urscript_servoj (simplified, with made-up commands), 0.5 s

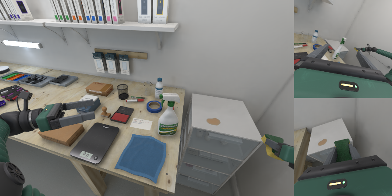R joints 98 37 98 113 116 -24 32, 589 -335 1038, 82 0 -58, 0 -100 0, 45. L joints 101 5 28 109 73 112 78, 346 362 1186, 73 -68 -7, -65 -72 25, 110. Torso joints 485. Base. Head 23 36. Camera 112 34 1488, 74 32 -59, 40 -92 0
right: servoj([1.7054, 0.6485, 1.7158, 1.9797, 2.0176, -0.4249, 0.5584])
right: rq_move(151)
left: servoj([1.7711, 0.0804, 0.4956, 1.8961, 1.2782, 1.9496, 1.3649])
left: rq_move(0)
set_torso([0.485])
set_base([0.000, 0.000, 0.0000])
set_head([0.4079, 0.6335])

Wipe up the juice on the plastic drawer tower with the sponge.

right: servoj([1.4792, 0.6065, 1.5295, 1.9068, 1.9654, -0.3785, 0.6459])
right: rq_move(156)
set_base([0.000, 0.000, 0.0002])
